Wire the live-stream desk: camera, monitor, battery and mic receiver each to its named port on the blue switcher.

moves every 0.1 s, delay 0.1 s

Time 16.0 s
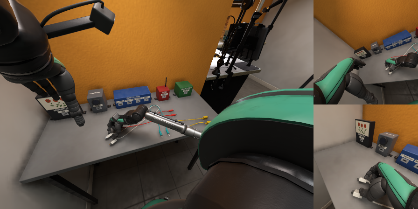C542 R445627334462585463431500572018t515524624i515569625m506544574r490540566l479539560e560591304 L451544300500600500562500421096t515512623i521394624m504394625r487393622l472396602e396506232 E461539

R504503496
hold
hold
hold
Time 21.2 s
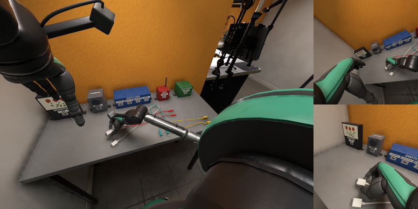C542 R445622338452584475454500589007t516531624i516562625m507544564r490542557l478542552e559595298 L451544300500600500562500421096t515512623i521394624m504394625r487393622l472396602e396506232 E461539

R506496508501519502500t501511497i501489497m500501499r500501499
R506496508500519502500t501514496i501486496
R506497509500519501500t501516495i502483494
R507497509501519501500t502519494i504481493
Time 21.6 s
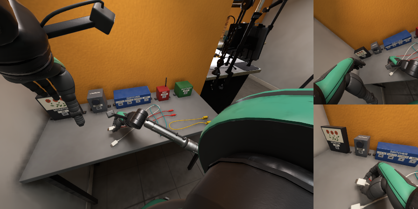C542 R448620343445583490480499598007t516531624i515562625m507545563r490543556l478542551e556600289 L451544300500600500562500421096t515512623i521394624m504394625r487393622l472396602e396506232 E461539

R507497509501519502500t502522492i504479491
R507498509501519502500t503524491i504476490e489507484
R507499509500519502500t503525490i503475489e487506486
R506500509500519501500t502522492i503478491e485506486
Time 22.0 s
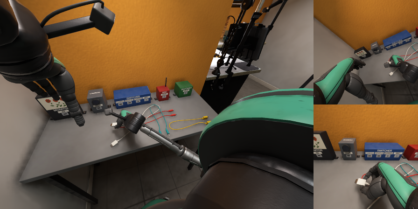C542 R451619347442581505505498600007t516532624i516561625m507545563r490543556l478542551e553603283 L451544300500600500562500421096t515512623i521394624m504394625r487393622l472396602e396506232 E461539

R506500510500519501500t501514495i502486495r500500499
R506499510501519502500t501512496i501488496
R507499510501519502500t501511497i502490497e488501499
R507500510500519501500t501513496i502488496e491499507
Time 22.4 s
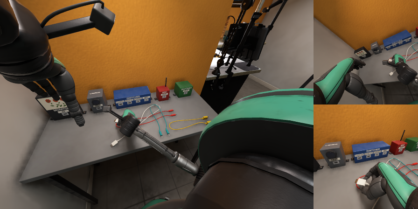C542 R454619352444579523536498593008t516531624i515562625m507545563r490543556l478542551e545605278 L451544300500600500562500421096t515512623i521394624m504394625r487393622l472396602e396506232 E461539

R507500511500519501500t501511497i502490497e491498512
R507501511500519502500e489498511
R507500510501519502500e489497513
R506500510500519502500e486496512
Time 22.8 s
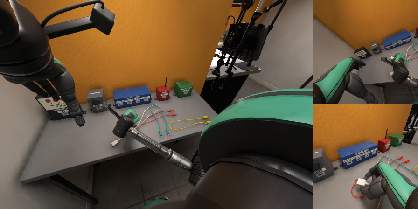C542 R457620357450578538560499580008t516531624i516562625m507545563r490543556l478542551e541604283 L451544300500600500562500421096t515512623i521394624m504394625r487393622l472396602e396506232 E461539

R506500511500519501500e486495515
R506500511500519501500e485495515
R507500512500519501500e485494516
R507500513500519502500e484494513
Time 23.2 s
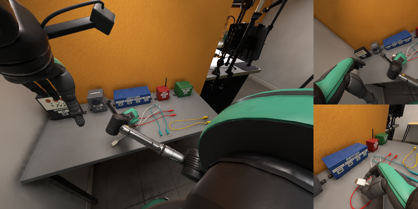C542 R461620362461577551580500560008t516531624i516562625m507545563r490543556l478542551e535602289 L451544300500600500562500421096t515512623i521394624m504394625r487393622l472396602e396506232 E461539

R508500514501519502500e481494508
R508500513500519502500e478495504
R507499514500519502500
R506500513500517501500
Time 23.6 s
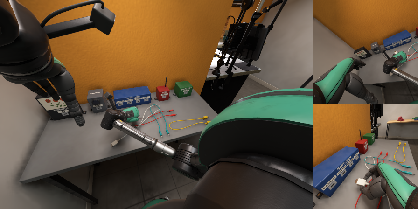C542 R464620368475576560593503535008t516531624i516562625m507545563r490543556l478542551e526599292 L451544300500600500562500421096t515512623i521394624m504394625r487393622l472396602e396506232 E461539

R504500508500511501500
hold
hold
hold
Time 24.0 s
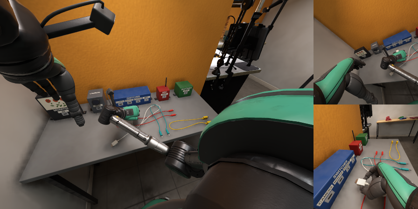C542 R466620370480576562596504526008t516531624i516562625m507545563r490543556l478542551e523598292 L451544300500600500562500421096t515512623i521394624m504394625r487393622l472396602e396506232 E461539

hold
R496502513
R492505525501500500500
R490506529t502513496i501488496
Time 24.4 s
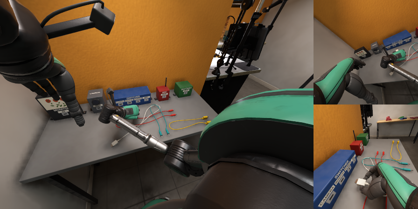C542 R464620374480575563596503526008t516531624i516562625m507545563r490543556l478542551e522597293 L451544300500600500562500421096t515512623i521394624m504394625r487393622l472396602e396506232 E461539

R491506526500499501500t502516495i502486495
R493505521500499501500t502518494i502483494
R496504516t502521493i503480493
R498502509t502523491i504478491
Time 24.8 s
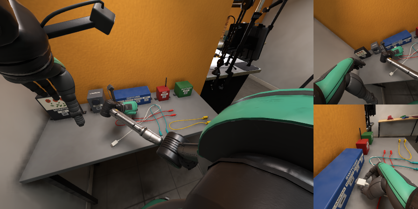C542 R461623384479575563596504527007t517531624i515562625m507545563r490543556l478542551e516593298 L451544300500600500562500421096t515512623i521394624m504394625r487393622l472396602e396506232 E461539

R499500503t502516495i503485495
Rt501510497i502490496
hold
hold
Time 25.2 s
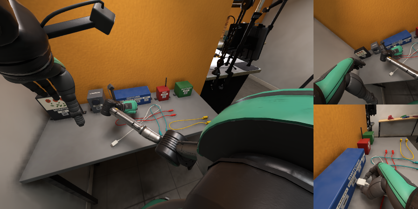C542 R461624385479575563596504527008t517531624i516562625m507545563r490543556l478542551e515592299 L451544300500600500562500421096t515512623i521394624m504394625r487393622l472396602e396506232 E461539

R499500501501498499500i501489497
R498500503502497498500
R498501504
R498500504501499499500
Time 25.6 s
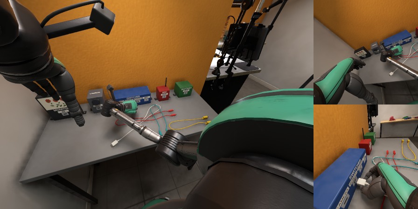C542 R460624387479574564596502529007t517531624i515562625m507545563r490543556l478542551e515591300 L451544300500600500562500421096t515512623i521394624m504394625r487393622l472396602e396506232 E461539

R498500504
R498499504
Rt501513496i502485495
Rt502515495i503483494
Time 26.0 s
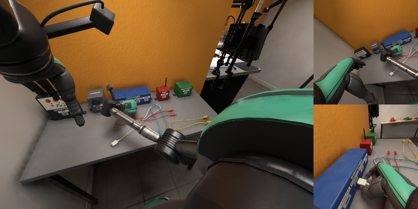C542 R459624388479574564595501530007t516532623i515562625m507545563r490543556l478542551e514591301 L451544300500600500562500421096t515512623i521394624m504394625r487393622l472396602e396506232 E461539

Rt502518494i503480493
Rt503521493i504478492
Rt503524491i504476490
Rt503525490i505475489
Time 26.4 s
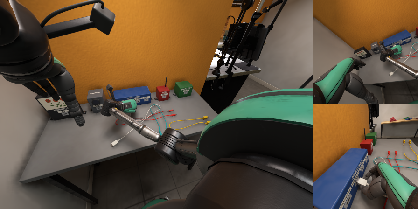C542 R459624388479574564595501530007t516532624i515562625m507545563r490543556l478542551e514591301 L451544300500600500562500421096t515512623i521394624m504394625r487393622l472396602e396506232 E461539

hold
hold
hold
Rt502518494i503482493
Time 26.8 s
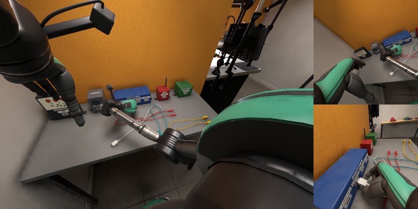C542 R459624388479574564595501530006t516532624i515562625m507545563r490543556l478542551e514591301 L451544300500600500562500421096t515512623i521394624m504394625r487393622l472396602e396506232 E461539

Rt501510498i502489497
Rt501511497i502488496
Rt502511497i502489497
hold
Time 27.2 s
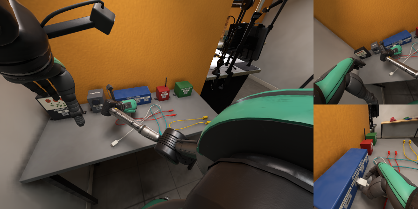C542 R459624388479574564595501530008t516531624i516562625m507545563r490543556l478542551e514591301 L451544300500600500562500421096t515512623i521394624m504394625r487393622l472396602e396506232 E461539

hold
R501500501501500500500t502516495i503483494
R501501503502501500500t502518494i503482493
R501501503502501501500t502519494i503480493
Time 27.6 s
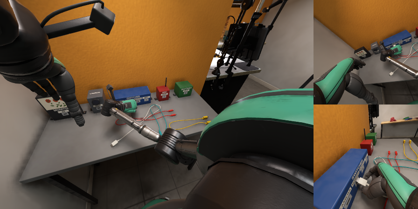C542 R460624388479573565596501529007t516531624i516562625m507545563r490543556l478542551e514591301 L451544300500600500562500421096t515512623i521394624m504394625r487393622l472396602e396506232 E461539

hold
hold
hold
Rt502520493
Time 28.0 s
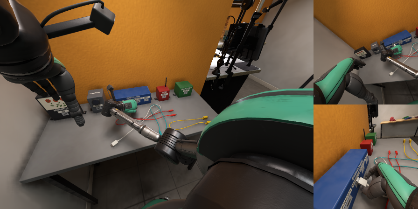C542 R460624389479572566596501529007t516531624i516561625m507545563r490543556l478542551e514591301 L451544300500600500562500421096t515512623i521394624m504394625r487393622l472396602e396506232 E461539

hold
hold
hold
hold
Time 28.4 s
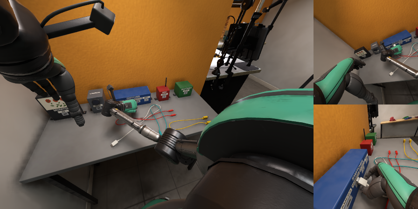C542 R460624389479572566596501529007t516531624i516562625m507545563r490543556l478542551e514591301 L451544300500600500562500421096t515512623i521394624m504394625r487393622l472396602e396506232 E461539

hold
hold
hold
hold
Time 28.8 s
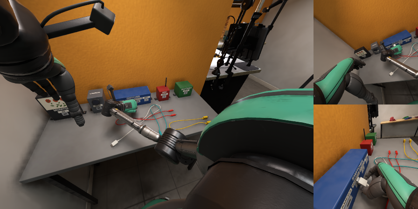C542 R460624389479572566596501529007t516531624i516562625m507545563r490543556l478542551e514591301 L451544300500600500562500421096t515512623i521394624m504394625r487393622l472396602e396506232 E461539

hold
hold
R499499502498501499500
R498498503496501498500
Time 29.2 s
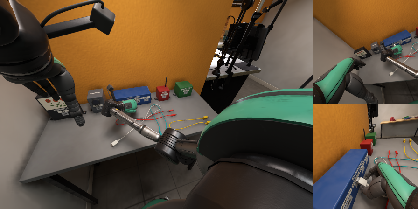C542 R460624389480573565596501529007t516531624i516562625m507545563r490543556l478542551e513590301 L451544300500600500562500421096t515512623i521394624m504394625r487393622l472396602e396506232 E461539

R498498502496501499500
R499499501
hold
hold
